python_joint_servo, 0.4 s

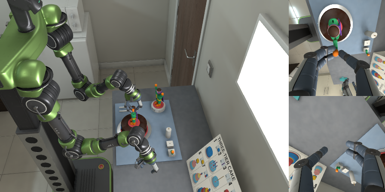R joints 10 3 115 -21 -84 -150, 506 -331 173, 0 1 -100, -72 69 0, 45, tips 0 -32 146, 12 31 146, -12 31 146. L joints -34 9 126 -11 -95 -164, 455 -9 269, 0 -5 -100, 97 -24 1, 6, tips 0 11 146, 12 -12 147, -12 -12 147. Torso joints 779. Base. Camera 435 -959 1370, 6 69 -72, 100 -9 0
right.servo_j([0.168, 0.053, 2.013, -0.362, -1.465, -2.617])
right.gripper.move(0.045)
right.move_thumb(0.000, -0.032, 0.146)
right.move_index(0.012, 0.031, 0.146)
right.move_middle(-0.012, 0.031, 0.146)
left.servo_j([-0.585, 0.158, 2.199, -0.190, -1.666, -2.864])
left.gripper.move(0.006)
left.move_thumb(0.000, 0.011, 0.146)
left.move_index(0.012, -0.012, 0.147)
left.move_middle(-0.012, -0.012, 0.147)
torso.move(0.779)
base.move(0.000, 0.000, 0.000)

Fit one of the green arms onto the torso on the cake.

left.servo_j([-0.582, 0.153, 2.201, -0.189, -1.663, -2.865])
left.gripper.move(0.000)
left.move_thumb(0.000, 0.008, 0.145)
left.move_index(0.012, -0.009, 0.146)
left.move_middle(-0.012, -0.010, 0.146)
